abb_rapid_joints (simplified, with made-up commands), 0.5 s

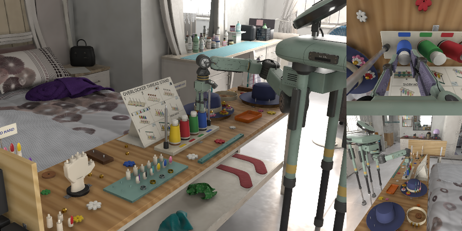R joints 37 100 -81 100 -78 97 -132, 711 123 149, 0 0 -100, -30 95 0, 30. Torso joints 615. Base. Camera -815 1465 786, 76 -57 -32, -60 -80 0
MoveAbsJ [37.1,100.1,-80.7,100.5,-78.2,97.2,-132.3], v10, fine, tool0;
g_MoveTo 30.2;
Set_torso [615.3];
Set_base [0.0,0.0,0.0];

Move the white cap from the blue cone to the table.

MoveAbsJ [36.8,101.4,-79.2,99.3,-76.7,98.6,-132.7], v20, fine, tool0;
g_MoveTo 20.6;
